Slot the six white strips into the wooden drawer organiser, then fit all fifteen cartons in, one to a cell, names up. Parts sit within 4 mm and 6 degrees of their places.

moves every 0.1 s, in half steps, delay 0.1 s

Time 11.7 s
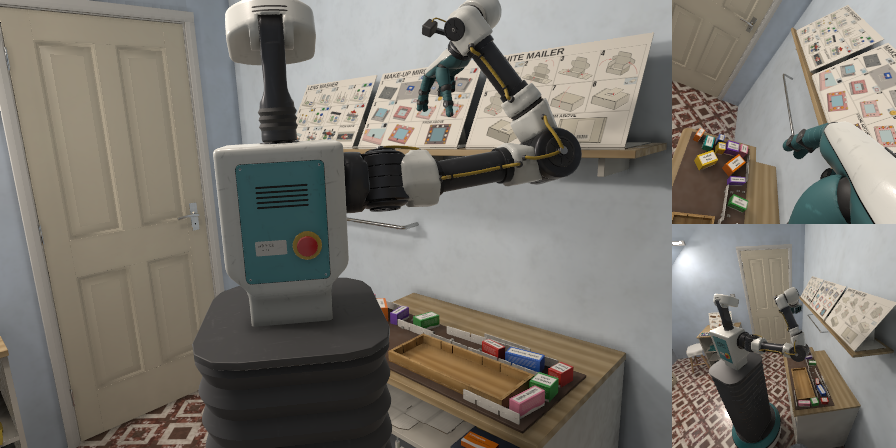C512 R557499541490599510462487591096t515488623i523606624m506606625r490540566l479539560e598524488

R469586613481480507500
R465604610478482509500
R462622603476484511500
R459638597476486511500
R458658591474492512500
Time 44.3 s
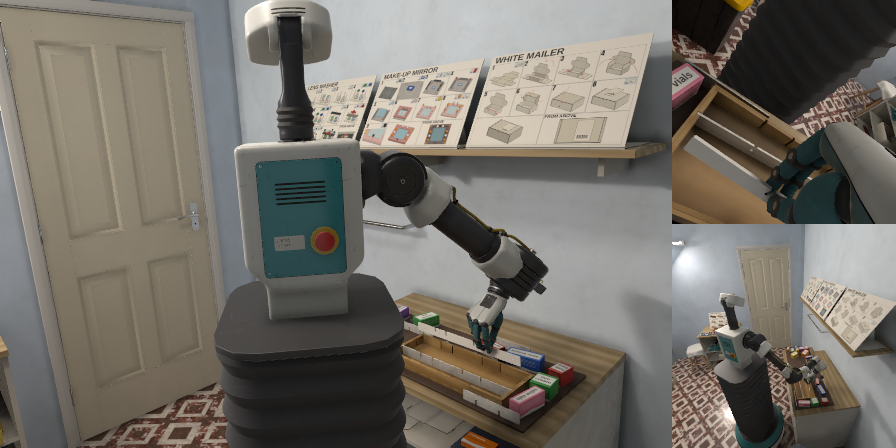C512 R591654541498600503422500437000t515539625i524552626m506553625r490543556l478542551e586583486

R497516493
Rt502511496
R498496498500500498500
hold
R498496500
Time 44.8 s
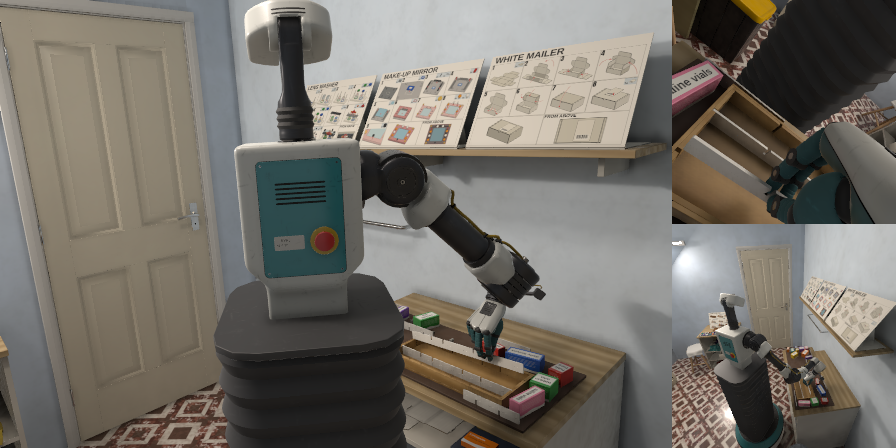C512 R591657540498600502425500434000t515539624i524552626m506553625r490543556l478542551e584585487

hold
R498500500501500506500
R500502498502502510500
R500502498502504514500
R500502498502504512500
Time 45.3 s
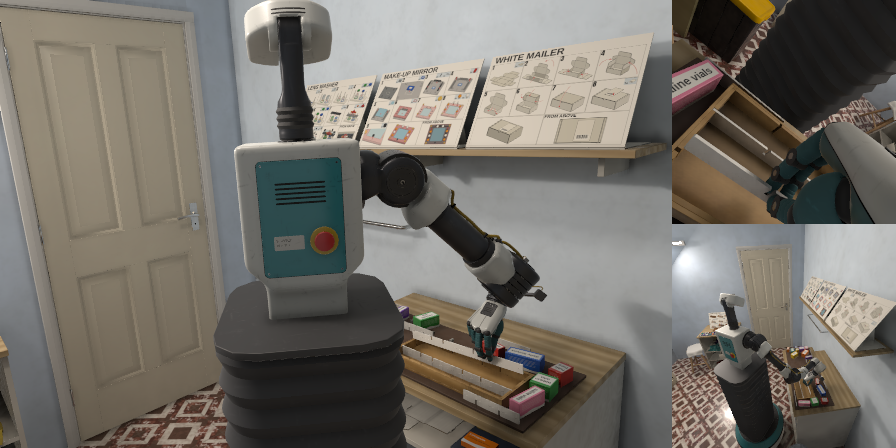C512 R591657540494600503424497435000t515539624i524552626m506553625r490543556l478542551e584584488

R498506498
R498508498501500504500
R498506502
R502502502
R502500502
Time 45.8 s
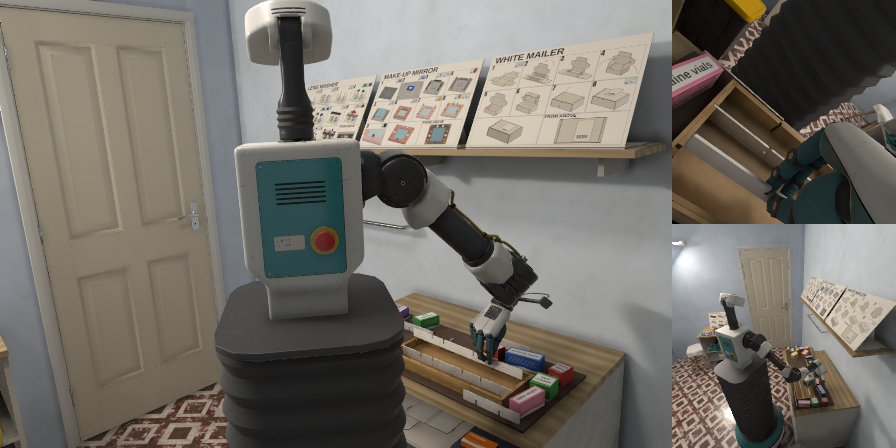C512 R591659540488599504424494435000t515539624i524552626m506553625r490543556l478542551e583585490

R502502500
R502504500
R503506496
R501506496
R499506496
